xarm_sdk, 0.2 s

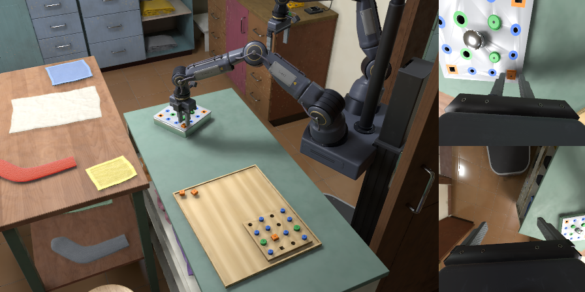R 446 -1 309, 0 0 -100, 0 100 0, 110. L 584 460 71, 0 0 -100, -99 -10 0, 30. Base. Camera -536 1451 1157, 52 -57 -64, -74 -67 -1
right.set_servo_cartesian([445.8, -1.2, 309.0, -179.9, -0.1, -180.0])
right.set_gripper_position(850)
left.set_servo_cartesian([584.2, 460.1, 71.2, 179.9, -0.1, -84.2])
left.set_gripper_position(229)
base.move(0.0, 0.0, 0.0)

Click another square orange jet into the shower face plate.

right.set_servo_cartesian([445.6, -1.2, 308.9, -180.0, -0.1, -180.0])
left.set_servo_cartesian([557.4, 468.9, 79.9, 179.8, -0.2, -84.5])
